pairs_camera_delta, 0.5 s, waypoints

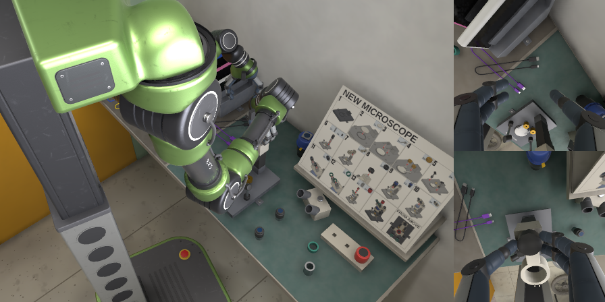R 105 -51 1411, 1 63 77, 62 60 -50, 33, tips 0 -26 145, 12 24 146, -12 24 146. L 58 -200 1566, 0 63 78, 100 7 -6, 66, tips 0 42 145, 12 -41 147, -12 -41 147. Base. Camera 1991, 0 -63 -78

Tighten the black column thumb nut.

R: position x=+1 y=-1 z=+1 rotation rx=+1.2 ry=+31.6 rz=+39.3 grip=-15 thumb thumb_x=+0 thumb_y=+9 thumb_z=-2 index index_x=+0 index_y=-5 index_z=-1 middle middle_x=+0 middle_y=-5 middle_z=-2 | L: position x=+0 y=+0 z=+0 grip=+1 thumb thumb_x=+0 thumb_y=+0 thumb_z=+0 index index_x=+0 index_y=-1 index_z=+0 middle middle_x=+0 middle_y=+0 middle_z=+0 | base forward=+0 left=+0 turn_left=+0.0
